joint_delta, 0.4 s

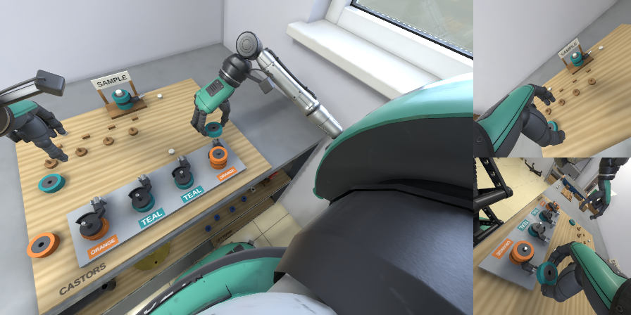R joints 26 43 -11 106 83 -94 -58, 437 -223 96, 1 1 -100, 7 100 1, 42, tips 15 16 124, 24 74 125, 7 73 125, -10 40 61, -21 40 55. L joints 56 37 -49 116 33 -93 54, 517 108 157, 0 -1 -100, -100 0 0, 63, tips 15 -8 124, 24 -85 125, 7 -86 126, -10 -40 66, -21 -39 59. Torso joints 240. Base. Camera 116 -44 499, 41 -37 -83, -57 -82 7

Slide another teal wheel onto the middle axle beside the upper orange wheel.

R517445424608476474571485t501518497i499491498m500489497r500501497l500500498 L500500500500500500500499t500500500i500501500m500500500r500500500l500499499 B500500500
